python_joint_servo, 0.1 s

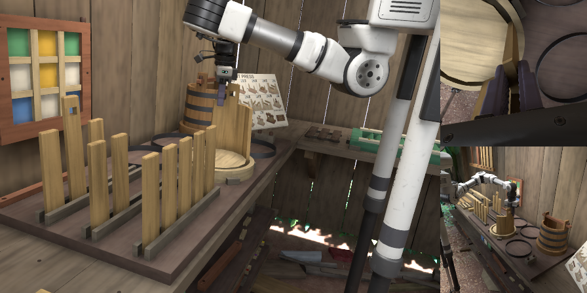R joints -26 105 90 113 77 82 -108, 634 -241 229, 2 -4 -100, 38 -93 5, 12. Torso joints 687. Base. Camera 277 889 430, 28 -92 -29, -94 -32 10
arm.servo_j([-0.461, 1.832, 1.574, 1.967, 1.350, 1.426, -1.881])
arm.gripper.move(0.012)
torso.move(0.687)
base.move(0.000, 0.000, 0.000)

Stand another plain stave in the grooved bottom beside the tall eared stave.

arm.servo_j([-0.461, 1.826, 1.583, 1.970, 1.359, 1.418, -1.884])
arm.gripper.move(0.000)
